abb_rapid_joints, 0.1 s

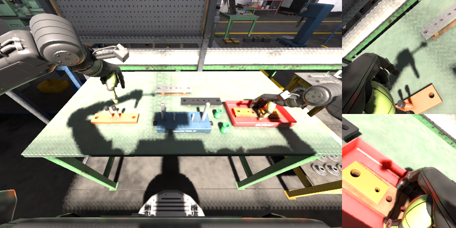R joints 84 83 -87 98 88 -50 14, 489 -430 20, 0 12 -99, 100 7 0, 57, tips 18 12 125, 21 85 125, 4 83 125, -12 82 121, -27 80 109. L joints 106 55 -79 122 76 -91 66, 448 193 174, 0 0 -100, -100 -1 0, 49, tips 15 -3 124, 15 -91 125, 6 -44 74, -10 -40 66, -21 -39 60. Torso joints 321. Base. Head 0 48. Camera 100 -1 438, 67 0 -74, 0 -100 0
T_ROB_R: MoveAbsJ [84.3,83.0,-86.6,98.0,87.6,-50.1,13.9], vmax, fine, tool0;
T_ROB_R: g_MoveTo 56.7;
T_ROB_R: Set_thumb [18.2,12.5,124.7];
T_ROB_R: Set_index [20.9,85.0,125.2];
T_ROB_R: Set_middle [3.8,83.3,125.5];
T_ROB_R: Set_ring [-12.3,81.8,121.3];
T_ROB_R: Set_little [-27.1,79.8,109.3];
T_ROB_L: MoveAbsJ [105.7,54.7,-79.0,121.6,75.9,-91.1,66.2], vmax, fine, tool0;
T_ROB_L: g_MoveTo 48.9;
T_ROB_L: Set_thumb [14.8,-3.2,124.2];
T_ROB_L: Set_index [15.0,-90.5,125.3];
T_ROB_L: Set_middle [6.1,-43.7,74.2];
T_ROB_L: Set_ring [-10.0,-40.0,66.2];
T_ROB_L: Set_little [-21.1,-39.1,59.6];
Set_torso [320.6];
Set_base [0.0,0.0,0.0];
Set_head [0.1,47.9];

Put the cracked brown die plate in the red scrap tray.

T_ROB_R: MoveAbsJ [84.5,82.8,-86.5,97.7,87.9,-50.8,13.7], vmax, fine, tool0;
T_ROB_R: g_MoveTo 82.3;
T_ROB_R: Set_thumb [16.7,-3.1,123.7];
T_ROB_R: Set_index [20.9,97.1,125.2];
T_ROB_R: Set_middle [3.8,97.3,125.4];
T_ROB_R: Set_ring [-12.3,93.2,121.4];
T_ROB_R: Set_little [-27.1,92.3,107.8];
T_ROB_L: MoveAbsJ [105.7,54.6,-79.0,121.5,75.9,-91.1,66.2], vmax, fine, tool0;
T_ROB_L: Set_thumb [14.7,-3.2,124.1];
T_ROB_L: Set_index [15.1,-90.3,125.3];
T_ROB_L: Set_middle [6.1,-43.9,73.6];
T_ROB_L: Set_ring [-10.0,-39.9,66.2];
T_ROB_L: Set_little [-20.8,-39.2,59.6];
Set_base [-0.1,0.2,0.0];
Set_head [0.0,47.8];
